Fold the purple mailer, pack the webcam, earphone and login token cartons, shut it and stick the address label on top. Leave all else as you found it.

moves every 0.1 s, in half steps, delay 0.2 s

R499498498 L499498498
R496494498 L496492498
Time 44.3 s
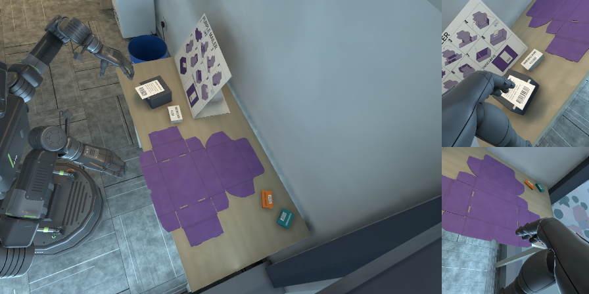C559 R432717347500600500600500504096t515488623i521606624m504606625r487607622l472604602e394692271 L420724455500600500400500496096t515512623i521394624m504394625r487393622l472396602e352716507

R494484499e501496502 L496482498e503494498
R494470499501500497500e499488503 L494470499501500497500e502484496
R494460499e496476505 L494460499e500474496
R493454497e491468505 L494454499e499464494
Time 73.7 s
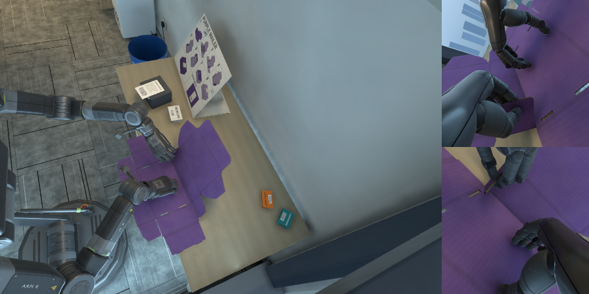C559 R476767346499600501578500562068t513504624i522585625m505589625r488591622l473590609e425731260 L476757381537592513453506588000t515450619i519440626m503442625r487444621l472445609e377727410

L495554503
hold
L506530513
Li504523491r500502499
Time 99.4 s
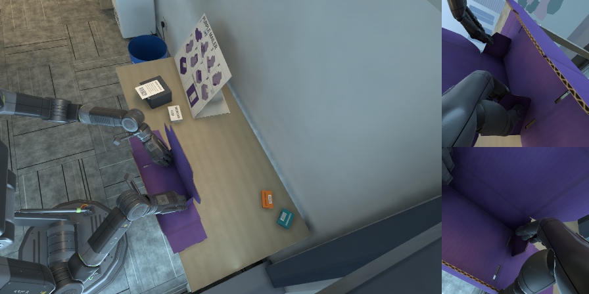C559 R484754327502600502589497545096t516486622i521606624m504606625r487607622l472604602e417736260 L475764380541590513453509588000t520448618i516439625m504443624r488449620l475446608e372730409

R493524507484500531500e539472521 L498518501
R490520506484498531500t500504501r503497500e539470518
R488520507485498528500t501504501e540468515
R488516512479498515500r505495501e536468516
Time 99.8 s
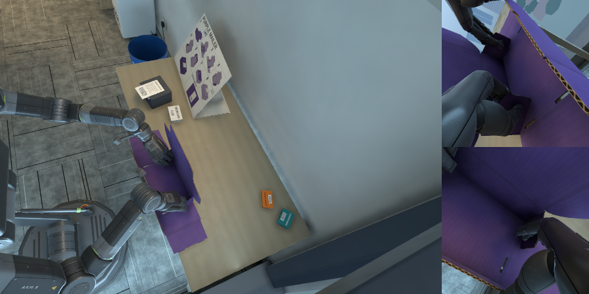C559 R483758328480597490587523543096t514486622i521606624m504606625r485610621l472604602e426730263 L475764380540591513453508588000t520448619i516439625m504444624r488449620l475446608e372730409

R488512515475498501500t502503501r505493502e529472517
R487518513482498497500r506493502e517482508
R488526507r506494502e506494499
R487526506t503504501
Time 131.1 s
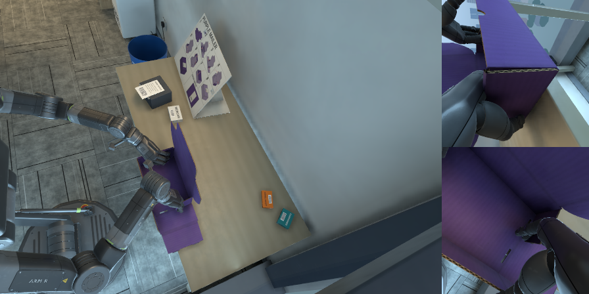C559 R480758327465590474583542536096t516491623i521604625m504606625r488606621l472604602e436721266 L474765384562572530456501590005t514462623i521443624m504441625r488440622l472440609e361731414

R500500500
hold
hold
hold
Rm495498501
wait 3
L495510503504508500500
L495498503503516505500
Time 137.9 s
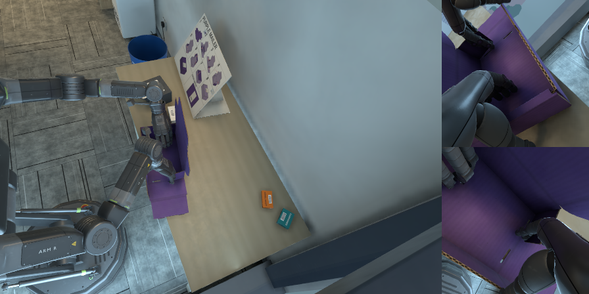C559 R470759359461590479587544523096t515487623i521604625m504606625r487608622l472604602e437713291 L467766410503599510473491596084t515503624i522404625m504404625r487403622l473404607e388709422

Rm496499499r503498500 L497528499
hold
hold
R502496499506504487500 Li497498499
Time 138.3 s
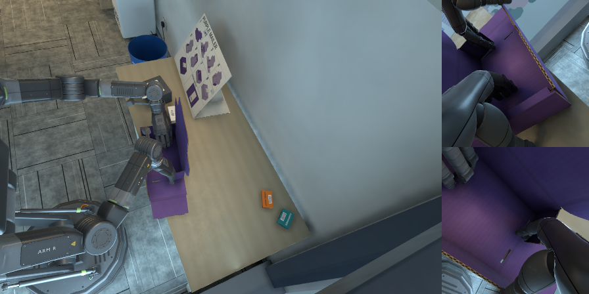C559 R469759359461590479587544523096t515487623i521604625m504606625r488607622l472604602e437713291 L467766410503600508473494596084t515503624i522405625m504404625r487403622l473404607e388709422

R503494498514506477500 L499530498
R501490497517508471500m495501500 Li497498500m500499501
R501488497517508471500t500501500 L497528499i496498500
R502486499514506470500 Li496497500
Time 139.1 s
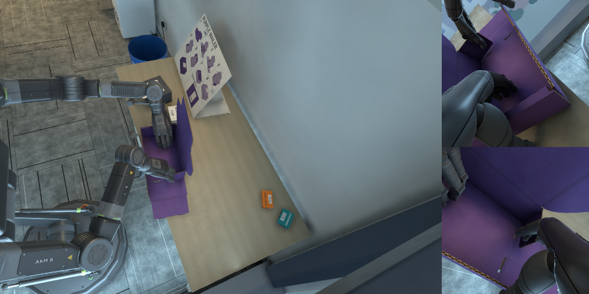C559 R470756360489599496597512523096t515488623i521604625m503605626r487607622l472604602e435720280 L467766410504600507473494596083t515503624i522405625m503404625r487403622l473404607e388709421

R500452496505498481500t500508502i500497501m500499500r501497500l500498501e512490488
R492466479506484480500t500514502i500491501m502492500r499492500l500494503
R485484457509466473500t500516501i500489500m503488500r499489500l500490505
R478496445511458472500t500512500i500490500m502489500r499489500l500489505 Li496496498m502499500
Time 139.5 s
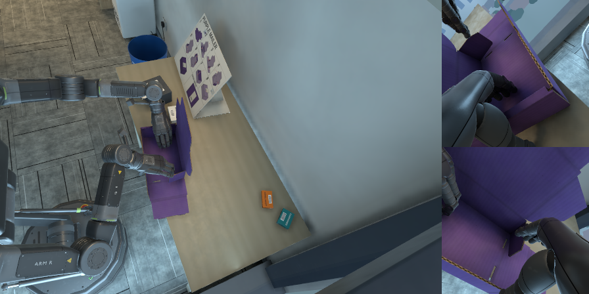C559 R470747360506600501597494525096t515492624i521603625m502605626r489604622l472602604e436720277 L467766410504600507473494596084t515503624i521405626m503403625r487403622l473404607e388709421

R470500443510460475500t500503500i500491500m501489500r499489500l500495502
R452504441506478487500t500503500i500495500m500495500r500496500l500496501 Li496495498
R434510435502496496500m500495500r500496500e472514428
R424520434500506500500t500505500i500502500m500501500r500497500e466518441 L498530501
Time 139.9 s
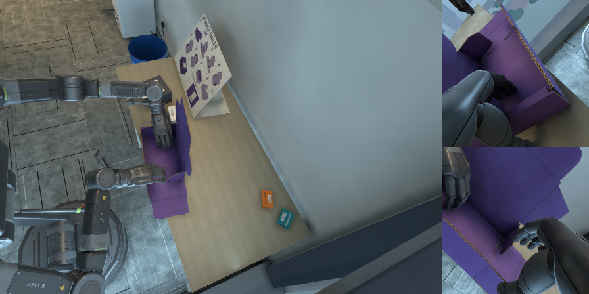C559 R466745350522597511585476547070t515506625i521590626m504592626r488591622l472591609e435722256 L467766410504600507473494596084t515503624i521405625m504403625r487403622l473404607e388709421

R430532440t500512499i500497500m500498499 L497532502i499498500
R454562460498504501500t500501500i500499500m500499500 Lm500498502
R481582481t500506500i500494500m500496500 Li500499500m499498502
R498564492t500493500i500500499m500498500
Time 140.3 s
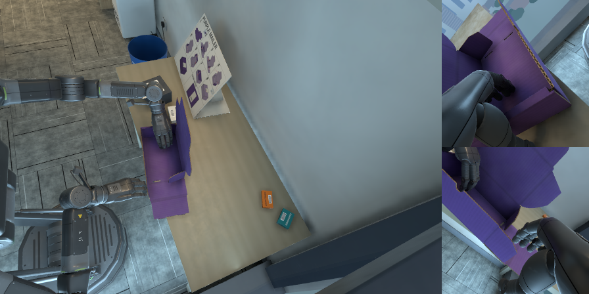C559 R451749337524596512584473547062t515511624i521588626m504589625r487587622l472589609e428726242 L468766410504600507473494596085t515503624i518401624m505404624r487403622l473404607e388709421

Rt500495500i500501500m500499500 L497534502i501500500m499498502
hold
R504500502
Li502501501m498497503
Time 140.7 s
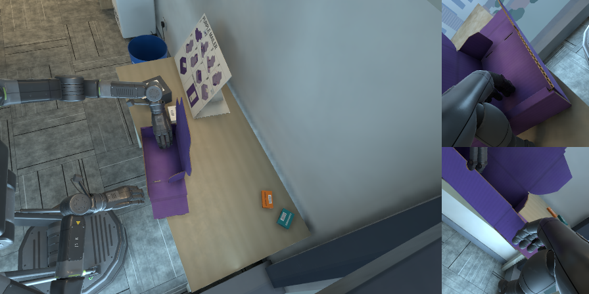C559 R448760334524596511585473546061t515510624i521585625m504586625r487587622l472589609e422729239 L468766410505600507473495596085t515503624i519402625m505404624r487403622l473404607e388709421

R504476502501500502500e512492504
R507430503502500503500e528484511 Li503501501
R528410511502504508500e539478525 Lm497496502
R563428527504510514500e544478541 Li503501500
R594458538505516516500e542478549 Li504501500m496495502
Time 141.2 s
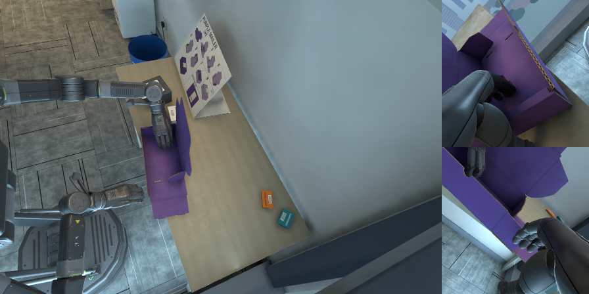C559 R448757335524596512585473546063t515508624i521586626m504586625r487587622l472589609e425727239 L468766410505600507473495596084t515503624i519403625m505405625r487403622l473404607e388709421

R609482543506518517500e537480552
R612496544507518519500e531480554
R612508544507518519500e527482556 Lm495494502
R589536534505514516500 Li503502501
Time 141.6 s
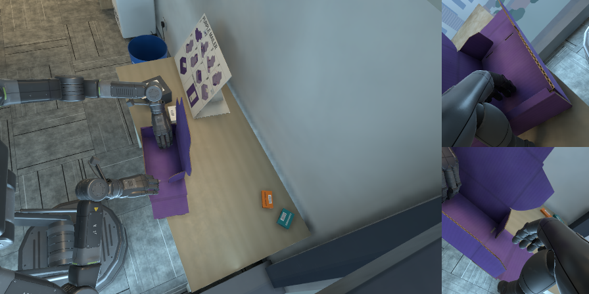C559 R464744341514598514591481537063t515508624i521586626m504586625r487587622l472589609e434723249 L468766410505600507473495596084t515503624i521403625m505405625r487403622l473404607e388709421

R555578520502508508500 Li502503501
R513584520496498498500 Lm495494502
R477554535486484492500 Lm495494502
R471518556481474493500
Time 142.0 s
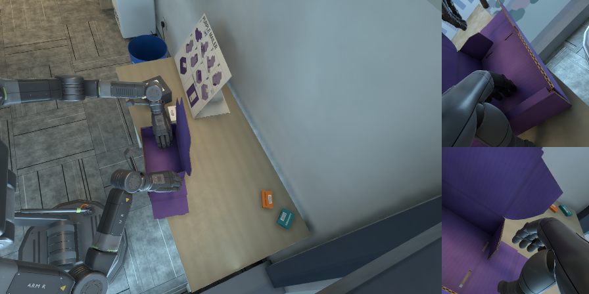C559 R481751348505599516596491527063t515508624i521586626m504586625r487587622l472589609e436721258 L468766410505600507473495596084t515503624i522402625m505405625r487403622l473404607e388709421

R484506566483472492500 Li502504500m495493502
R504504568490476495500
R524504565496482498500e515476554 Lm494492501
R528502549500490500500 Lm494492502
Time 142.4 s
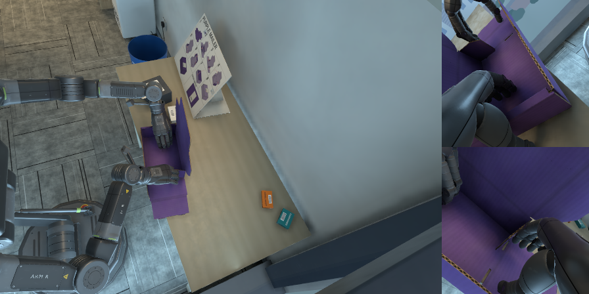C559 R477758358508599507590490542063t515508624i521586626m504586625r487587622l472589609e436722267 L468766410505600507473495596084t515503624i521403625m505405625r487403622l473404607e388709421

R517502525500496500500
R501498497 Li500504501m495491502
R488488472500504500500m500502500
R484476463500506500500
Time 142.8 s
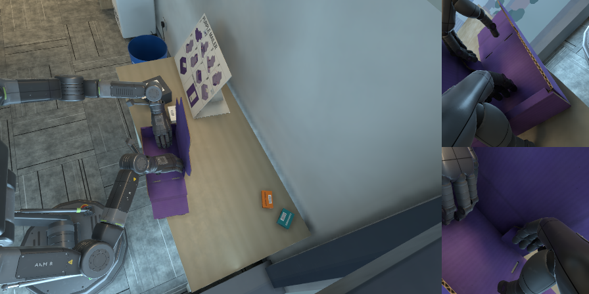C559 R481758368509599505586490550063t515508624i521586626m504585625r487587622l472589609e438718276 L467766410505600507473495596084t515503624i522403625m504405625r487403622l473404607e388709421

R487464468501506502500
R496454479501506502500 Li500504501
R501448486498506501500 Li499504501m495490501
R482458471503500493500m500499500
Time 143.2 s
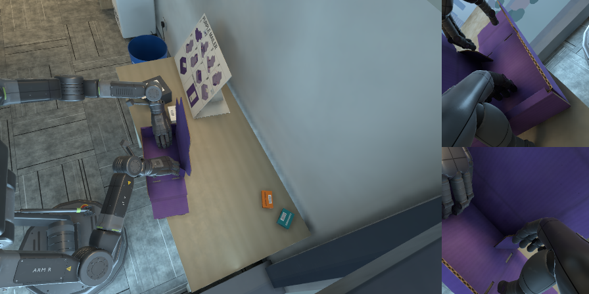C559 R477753362509599506587489547064t515508624i521586626m504587625r487587622l472589609e438719270 L467766410505600507473495596084t515503624i522403625m504405625r487403622l473404607e388709421

R451482443511490479500e487518414 Lm496490501
R424504422512488478500e471530388 Li499505501
R415512419508494486500e461528402
R414516426504502495500e458526425 Li499506501
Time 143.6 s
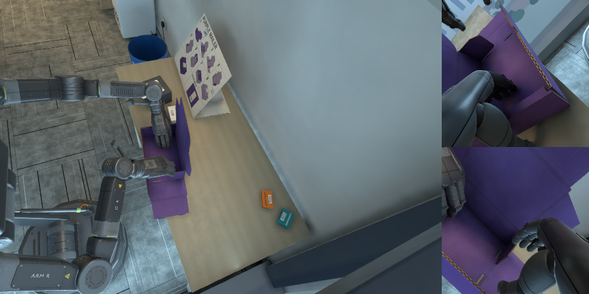C559 R472744355516598509586482547064t515508624i521586626m504586625r487587622l472589609e438719262 L467766410505600506473495596085t515503624i522402625m503404625r487403622l473404607e388709421

R415522430500506500500 Lm497490501
R430546444
R460580466498502501500 Lm497489501
R484582486
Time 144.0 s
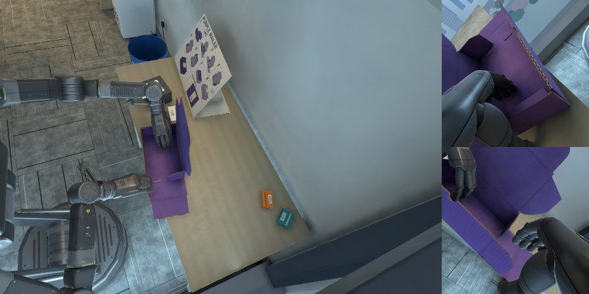C559 R454747339523596513584474547064t515508624i521586626m504586625r487587622l472589609e430725244 L467766410505600506473495596084t515503624i521403625m503404625r487403622l473404607e388709421

R497546495
R503512501 Li499506501m498488501
hold
hold
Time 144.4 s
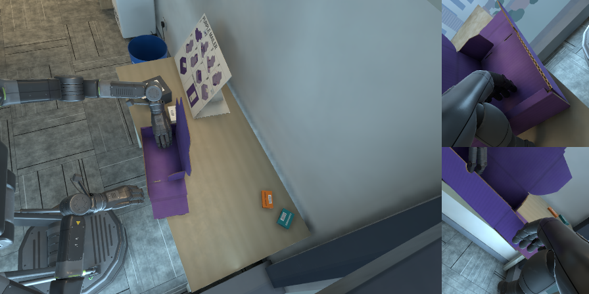C559 R448760335523597512585474546064t515508624i521586626m504586625r487587622l472589609e422729238 L467766410505600507473495596084t515503624i521403625m503404625r487403622l473404607e388709421

Li498506501m498488501
hold
R506502501
R509502504e507496503
Re507496503 Lm498487501
hold
Li497507500
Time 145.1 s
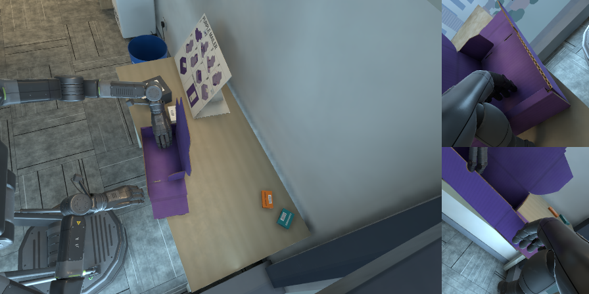C559 R448760335523597512585474546064t515508624i521586626m504586625r487587622l472589609e423729239 L467766410505600507473495596084t515503624i522403626m503404625r487403622l473404607e388709421

Lm498487500
hold
R514502503 Lm498487500
R533502508499500503500 Li500504501
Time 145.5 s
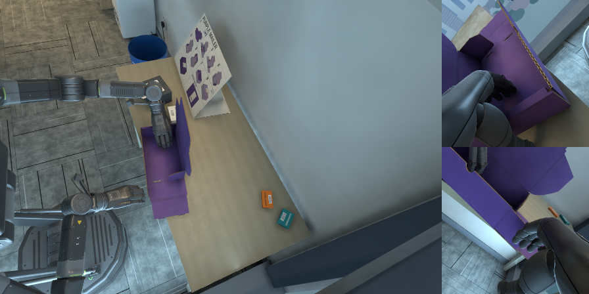C559 R448760335523597512585474546064t515508624i521586626m504586625r487587622l472589609e423728239 L467766410505600507473495596083t515503624i520405625m504404625r487403622l473404607e388709421

R553502514
R559496520499500506500 Li500503501
R558494525496502509500m500501500e533484531 Li501503501
R550492535495502510500e533484543
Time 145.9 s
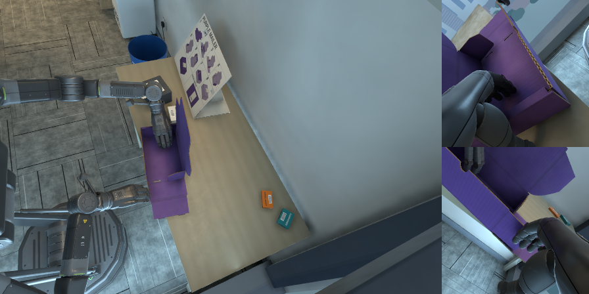C559 R454760336522597512585475546063t515508624i521586626m504586625r487587622l472589609e425727240 L467766410505600507473495596083t515503624i520405625m504403625r487403622l473404607e388709421

R539492544495506508500e526492557 Li501503501
R525492553495516508500
R511494559496524509500 Li500502501m498492501
R498496562496528509500i500502499 Lm499494501
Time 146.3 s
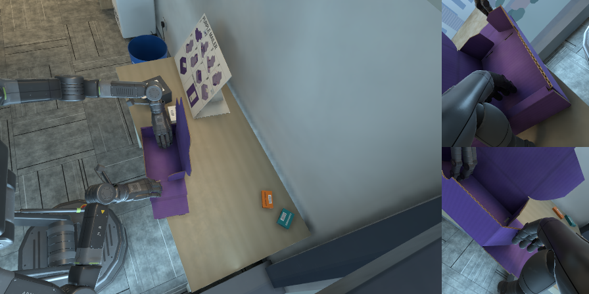C559 R463759342516598509587481546063t515508624i521585626m504586625r487587622l472589609e431725249 L468766410505600507473495596085t515503624i521405625m504400625r487403622l473404607e388709421

R489498558497526507500 Lm499495500
R480498555499520506500 Li500501500m499497500
R472500546499512503500 Lm500498500
R462504537499506503500 Li500501500m500499501
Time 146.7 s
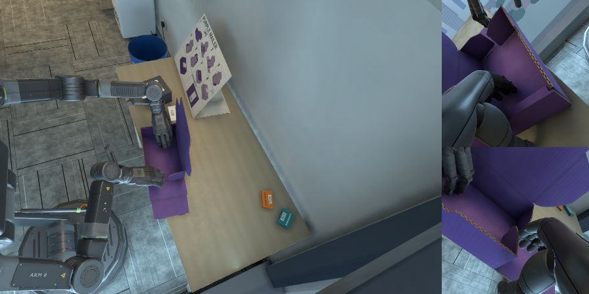C559 R463758355511599504595488529064t515508624i521586625m504587625r487587622l472589609e431727268 L468766410505600506473495596086t515503624i521405626m503398626r487403622l473404607e388709421

R462506526e488504531 Lm500501501
R478504514500500500500i501500501 Li501500500m500501501
R504496500i501499501 Lm500502501
R528484488 Li500499500m500503501
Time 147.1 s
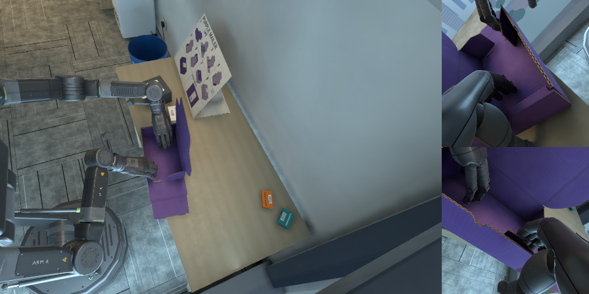C559 R456758363509600503597490523064t515508624i521588625m504587625r487587622l472589609e427728278 L468766410505600506473495596086t515503624i521405626m503398625r487403622l473404607e388709421

R540472480i500498500 Li500498500m500504501
R532458480i500498500 Lm500505501
R519448486 Li500497500m500506501
R514444489 Lm500507501
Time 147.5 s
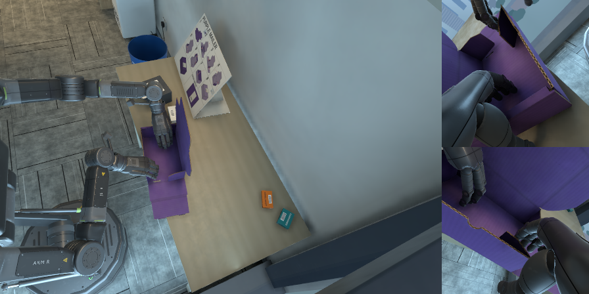C559 R459755361510599503597490523064t515508624i522587626m504587625r487587622l472589609e429727277 L468766410505600506473495596085t515503624i521406626m503399625r487403622l473404607e388709421

R509454480506502499500t500496500i500504500m500504500r500504500l501501500 Li500496500m501507501
R497476453525508491500e494516433 Lm501508501
R484500428541512487500l500502500e469536385 Li500495499m501509500
R477512420549512484500l499502499e449540367
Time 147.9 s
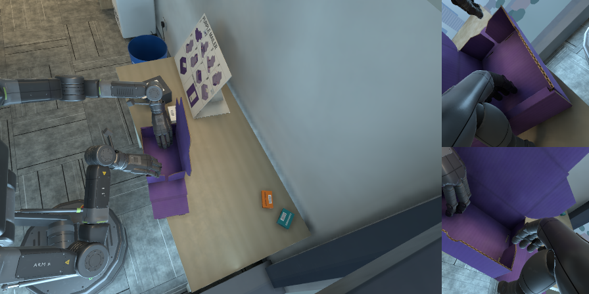C559 R461744358511599505597489523065t515507624i522587626m504587625r487587622l472590609e432724275 L468766410505600506473495596085t515503624i521406626m503400625r487403622l473404607e388709421

R476516423549514484500t500499500e435534368 Li500495499m500508500
R478528429548518487500e427526381
R480540437548520487500 Li501494500m500503501
R483554445547524488500 Lm500501501
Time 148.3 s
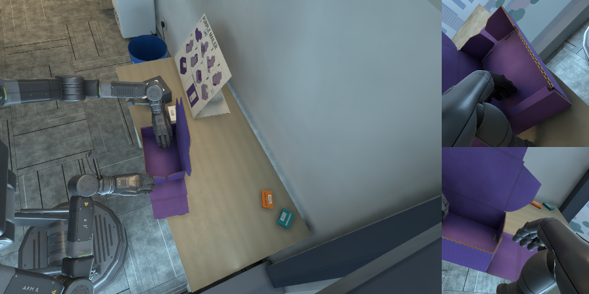C559 R457745344523591534596473508071t515504624i522590626m504590625r487590622l473589609e423731250 L468766410504600506472495596082t515503624i521405625m504406625r487403622l473404607e388709421

R485566453545526489500 Li501494499
R488572458545528489500e417516464 Lm501500500
R492578468539528488500e431518486 Lm500499500
R500588481523526484500e448522518 Li501494499
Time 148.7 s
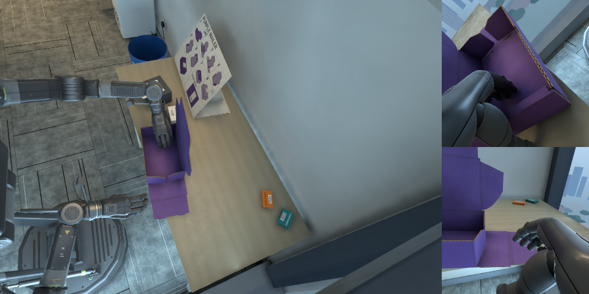C559 R453753334537575554593466485072t515503624i522590626m504590625r487590622l473589609e405736232 L468766410504600507472495596082t515503624i521405626m504407626r487403622l473404607e388709421

R506598491510524482500e459528544 Li501494499m500498500
R513602502504522479500e472530564 Li501494499
R512586504501518483500e482524565 Li501494499m500497501
R509548504499510491500e492512540
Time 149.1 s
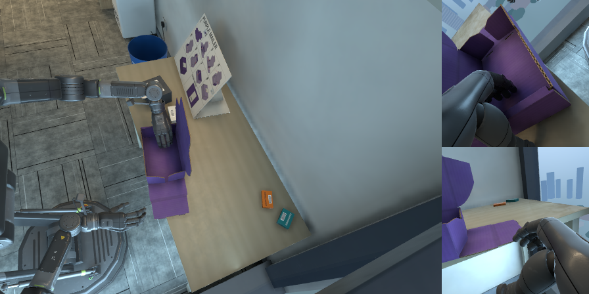C559 R453772328557556560582461458072t515503624i522590626m504590625r487590622l473589609e393740235 L468766410504600507472495596083t515503624i521404625m504406625r487403622l473404607e388709421

R507514500 Lm500497501
hold
Lm500496501
hold
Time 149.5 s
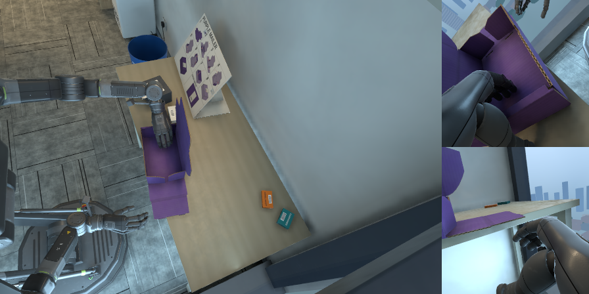C559 R454783329566551555575454452072t515503624i522590626m504590625r487590622l473589609e391743243 L468766411504600507472495596083t515503624i521403625m504406625r487403622l473404607e388709421

Lm499495501
R503502498
hold
Lm499494501
hold
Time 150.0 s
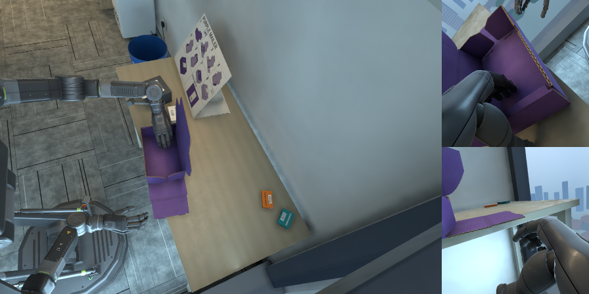C559 R454783329566551555575455452072t515503624i522590626m504590625r487590622l473589609e391743243 L468766411505600507472495596083t515503624i521403625m504406625r487403622l473404607e388709421

hold
R529502508499512498500 Lm499493501
R553502517498520497500r500501500
R555492518498522497500 Lm499492501
R544480510499516498500t500499500i499502500m500501500r500502500l499505498
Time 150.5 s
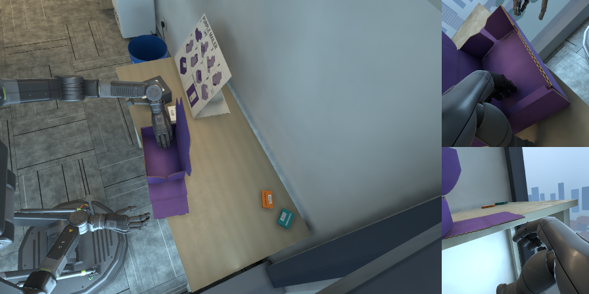C559 R458783329570550551572454448072t515503624i522590626m504590625r487590622l473589609e391744245 L468766411505600507472495596083t515503624i521403625m504405625r487403622l473404607e388709421

R526460505500510500500 Li500496500m499492501
R512444497i500501500m500501500
R502434499496494505500t500499500e508494467 Lm499492501
R500432500494488509500e514492458
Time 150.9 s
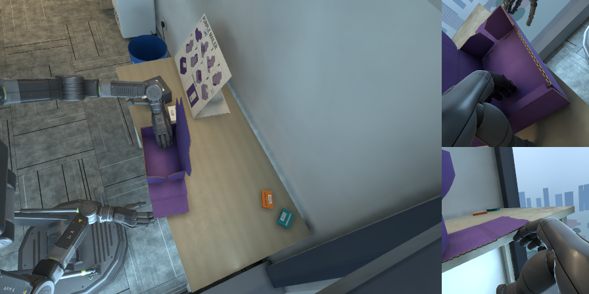C559 R465777331575550544566452442074t515503625i521591626m504591625r487592622l473590609e393745253 L468766411505600507472495596084t515503624i521403626m504405625r487403622l473404607e388709421

R499434506487484510500 Li501497499m499492501
R499436510482482509500
R498442515473478510500i500501499 Lm499491501
R497448518465476508500r500499500l500503499 L497534495
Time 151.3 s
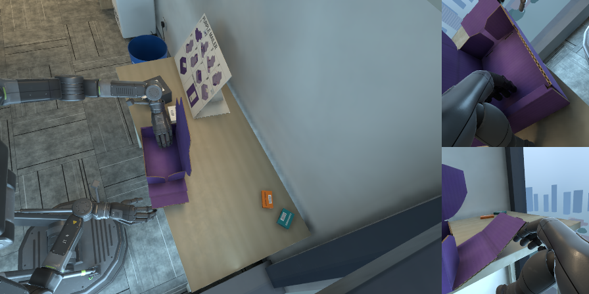C559 R464765331569556546572453449074t515502625i521591626m504591625r487592622l473590609e395743246 L467766411505600507472495596084t515503624i521403626m504405625r487403622l473404607e388709421

R497454518462474507500e540484489 Li501497499
R499464517463470504500i501500500 Lm499490500
R504470514467466504500t500501500m500499500
R503476512469466503500t500502500i501499501m500498500r500499500l500499500 Lm499489500
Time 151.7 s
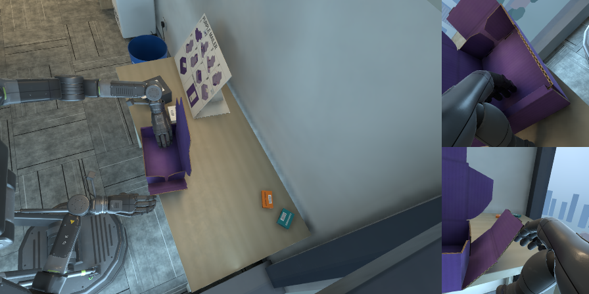C559 R462754335558570542581449473074t515502625i520591625m504591625r487592622l473592608e401741244 L468766411505600507472495596084t515503624i521403625m504405625r487403622l473404607e388709421

R503476512469466503500t500504500i500497500m500499500
R504478514469464503500t500508500i500495500m500498500r500498500 Li501498500m498489501
R507480512473462502500t501510500i500494500m500497500e561460481 Lm498488501
R509484511478462502500t500498500i500502500m500499500l499503499
